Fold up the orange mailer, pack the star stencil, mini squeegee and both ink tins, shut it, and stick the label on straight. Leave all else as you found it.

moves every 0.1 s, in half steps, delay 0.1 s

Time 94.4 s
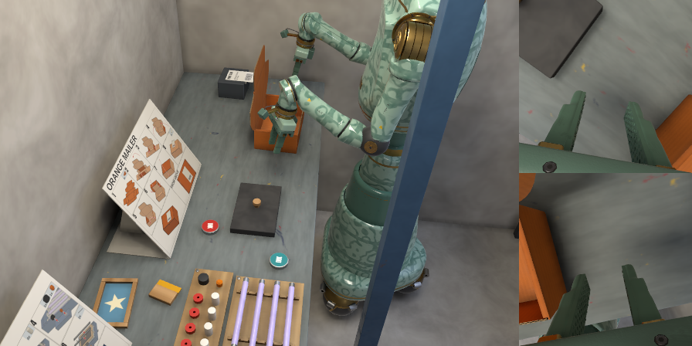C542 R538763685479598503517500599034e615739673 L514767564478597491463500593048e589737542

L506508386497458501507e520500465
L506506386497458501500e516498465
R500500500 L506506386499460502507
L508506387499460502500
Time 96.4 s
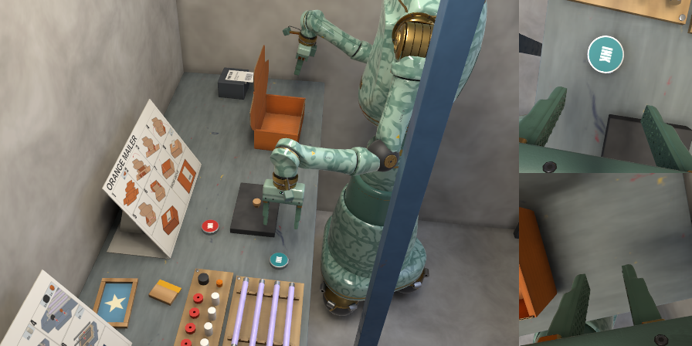C542 R539763687480598503517500599034e615739674 L517773489495596474401499517076e588732521

L498556443
L499562453
L500566468
L498556483
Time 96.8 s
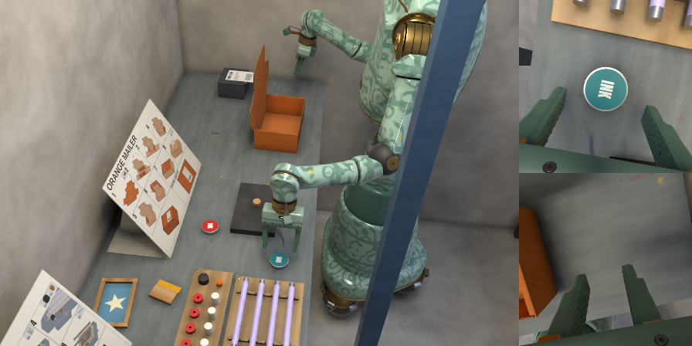C542 R539763687480598504517500599034e615739674 L517787477496597474401500517076e587729513

L498540496
L500522500
hold
hold
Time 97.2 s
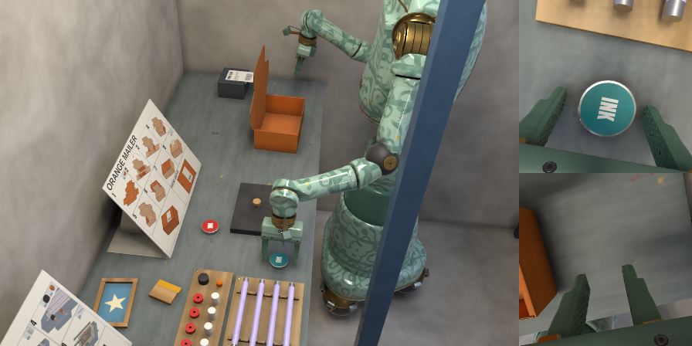C542 R539763687480598504517500599034e615739674 L517795476495596474401500517076e586728513

hold
L500500500500500500460
L500500500500500500460
L500498500500500500460
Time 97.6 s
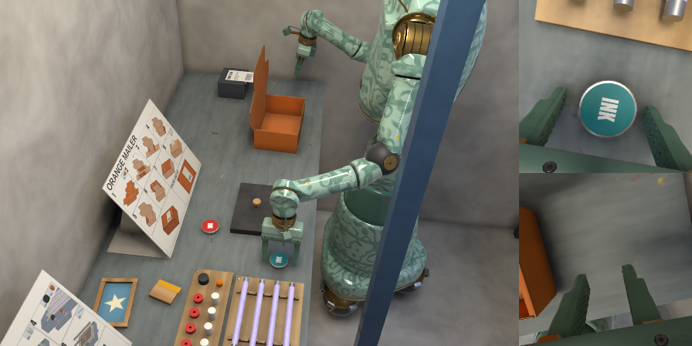C542 R539763687480598504517500599034e615739674 L517795476495596474401499517062e586728513

L500500500500500500460
L500500500500500500490
L500498500500500500490
L500498500500500500490
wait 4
L502474501
L502444501
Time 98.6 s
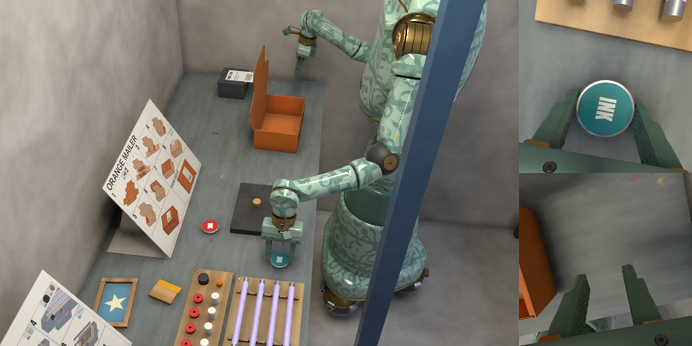C542 R539763687480598504517500599034e615739674 L517794476495596474401500517054e586728513

L502418501e507500495
L501402505e501500498
R500500500 L500402528e492508518
L498418556501502498500e486516540
